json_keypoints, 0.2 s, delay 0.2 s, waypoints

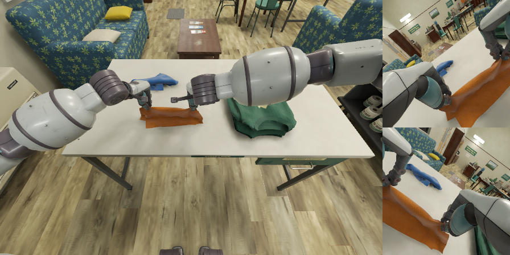R 685 -8 899, 10 2 -100, 99 9 10, 0, tips 22 46 154, 30 64 155, 6 60 155. L 688 205 903, 10 -2 -100, -98 15 -10, 0, tips 20 -45 154, 29 -63 155, 6 -62 154. Base. Head 0 55. Camera 192 0 1423, 57 0 -82, 0 -100 0
{"right": {"points": [673.1, -9.8, 1018.3, 674.8, -8.9, 897.9, 694.7, -7.0, 899.9], "thumb": [21.9, 46.0, 154.2], "index": [30.4, 64.1, 155.4], "middle": [5.9, 60.4, 154.6]}, "left": {"points": [676.8, 207.1, 1022.0, 678.6, 206.3, 901.6, 698.3, 203.3, 903.6], "thumb": [20.5, -45.1, 154.3], "index": [29.3, -62.7, 154.9], "middle": [5.6, -62.0, 154.3]}, "base": [0.0, 0.0, 0.000], "head": [-0.001, 0.961]}

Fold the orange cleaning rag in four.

{"right": {"points": [698.9, -10.3, 987.8, 704.9, -8.8, 867.6, 724.6, -7.1, 870.2], "thumb": [23.6, 67.4, 147.6], "index": [29.1, 49.5, 149.8], "middle": [6.5, 55.4, 152.2]}, "left": {"points": [701.5, 207.7, 991.4, 708.6, 206.2, 871.2, 728.2, 203.4, 874.0], "thumb": [22.9, -67.1, 146.6], "index": [28.7, -49.2, 149.7], "middle": [5.8, -57.3, 151.3]}, "base": [0.1, 0.1, 0.000], "head": [-0.001, 0.959]}
